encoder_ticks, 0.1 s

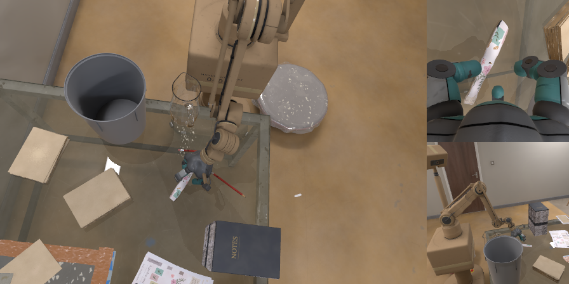R joints 3 55 162 -30 66 116, 614 -129 52, 38 -48 -79, -44 -85 31, 54, tips 0 -37 112, 32 19 112, -32 19 112. Torso joints 91. Camera 844 -151 1057, -34 10 -93, -8 99 14
2080,2677,3895,1701,2800,3364,54,0,-37,112,32,19,112,-32,19,112,91

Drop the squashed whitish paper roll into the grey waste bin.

2080,2687,3901,1704,2803,3362,54,0,-38,112,33,19,112,-33,19,112,91
